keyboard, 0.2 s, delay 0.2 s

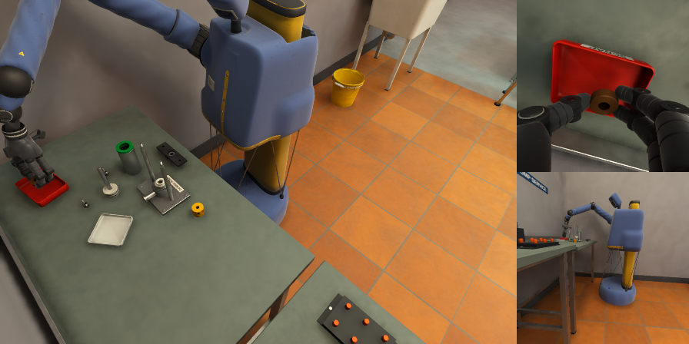R -741 832 664, -8 98 -18, 92 1 -38, 31, tips 0 -27 176, 15 26 178, -15 26 178. Base. Camera 1697, 3 76 65, 100 -4 0

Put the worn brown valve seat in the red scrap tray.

> a4 f18 w4 x15
